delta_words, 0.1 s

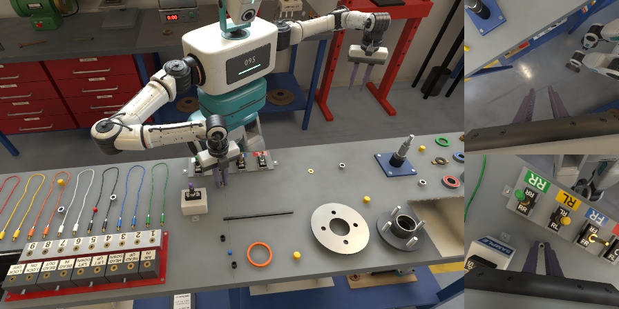R -61 783 599, 0 100 0, 90 0 43, 16. L 495 655 986, 0 100 0, -97 0 25, 34. Base. Camera 797, -2 73 68, 100 3 0

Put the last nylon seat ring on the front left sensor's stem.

R up 6 close 16 B500500500
